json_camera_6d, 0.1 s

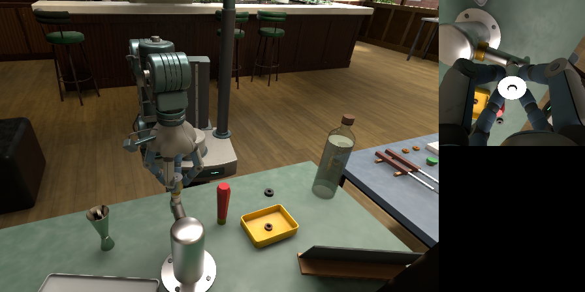R -108 79 636, -5 84 55, 4 -54 84, 32, tips 0 -25 157, 26 0 157, 0 26 158, -25 0 157. Base. Camera 1556, 4 -84 -55
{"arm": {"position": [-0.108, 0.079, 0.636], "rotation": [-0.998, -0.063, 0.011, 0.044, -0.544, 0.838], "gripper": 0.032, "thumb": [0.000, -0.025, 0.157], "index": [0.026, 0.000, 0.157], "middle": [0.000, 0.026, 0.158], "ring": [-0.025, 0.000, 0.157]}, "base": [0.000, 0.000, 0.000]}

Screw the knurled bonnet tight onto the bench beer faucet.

{"arm": {"position": [-0.109, 0.083, 0.639], "rotation": [-0.998, -0.063, 0.010, 0.043, -0.543, 0.839], "gripper": 0.017, "thumb": [0.000, -0.015, 0.152], "index": [0.010, 0.001, 0.150], "middle": [0.000, 0.008, 0.150], "ring": [-0.008, 0.001, 0.149]}, "base": [0.000, 0.000, 0.000]}
